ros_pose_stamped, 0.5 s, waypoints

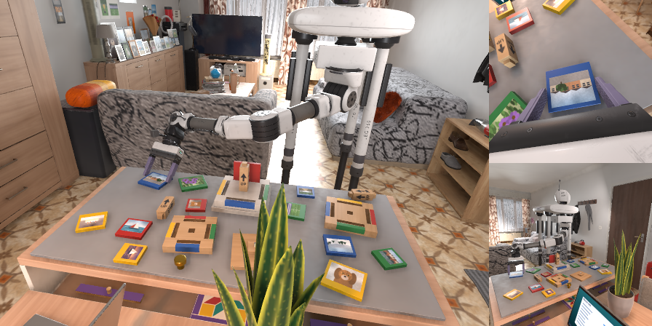R 516 -629 27, 67 -18 -72, -26 -97 0, 91. Base. Camera 1383 -184 568, -88 -13 -46, -16 99 3
pose: {position: {x: 0.5162, y: -0.6288, z: 0.0266}, orientation: {x: 0.919, y: -0.122, z: 0.372, w: 0.049}}
gripper: {position: 0.0906}
base: {forward: 0.0000, left: 0.0000, turn_left: 0.000}

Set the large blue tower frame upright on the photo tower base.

pose: {position: {x: 0.5355, y: -0.5774, z: 0.0853}, orientation: {x: 0.952, y: -0.124, z: 0.279, w: -0.019}}
gripper: {position: 0.0809}
base: {forward: 0.0000, left: -0.0003, turn_left: 0.000}
